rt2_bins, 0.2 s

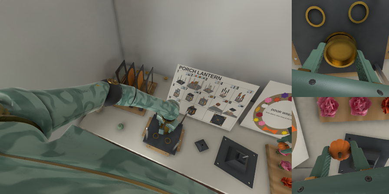R 481 -495 143, 1 -1 -100, -98 -20 0, 37. L 392 36 43, -1 -1 -100, 30 95 -1, 56. Base. Head 24 55. Camera 92 29 755, 52 23 -82, 40 -92 0

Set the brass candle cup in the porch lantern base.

0 128 128 128 128 128 128 199 129 128 124 128 128 128 151 128 128 128 128 128
